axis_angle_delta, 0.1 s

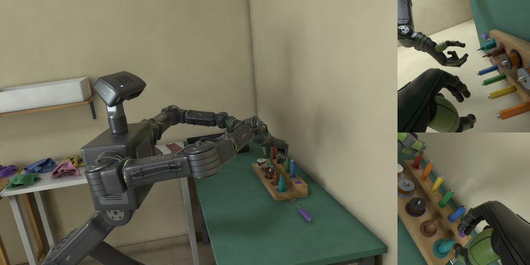R 575 130 142, 7 7 -100, 74 67 10, 22, tips 16 30 123, 23 67 124, 6 68 124, -10 40 65, -21 39 59. L 531 342 176, 94 -1 -34, -2 100 -9, 29, tips 15 -25 125, 24 -69 126, 7 -69 125, -10 -40 66, -21 -39 60. Base. Camera 521 -1097 663, -18 94 -29, 98 15 -12

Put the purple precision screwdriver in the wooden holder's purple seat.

right position: 1.1 -3.9 -0.3; rotation: 0.34 0.38 -0.86 6.4; gripper: 3.2; thumb: -0.1 -0.7 0.1; index: 0.0 0.4 0.0; middle: 0.0 0.3 0.1; ring: 0.0 0.0 0.1; little: 0.0 0.0 0.1
left position: 0.0 0.0 0.0; gripper: 2.9; thumb: 0.0 0.0 0.0; index: 0.0 0.0 0.0; middle: 0.0 0.0 0.0; ring: 0.0 0.0 0.0; little: 0.0 0.0 0.0
base: 0.0 0.0 0.0
